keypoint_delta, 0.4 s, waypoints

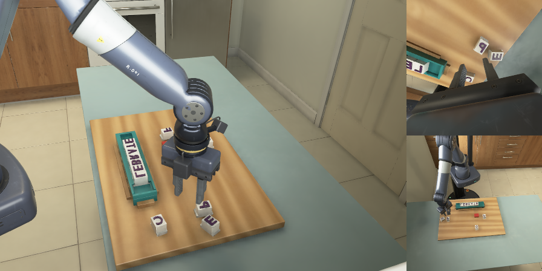R -6 533 568, -1 100 0, 90 1 -44, 41. Base. Camera 623, 3 56 83, 100 -5 0

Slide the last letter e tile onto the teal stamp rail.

R547506466512500516490499485 B500500500
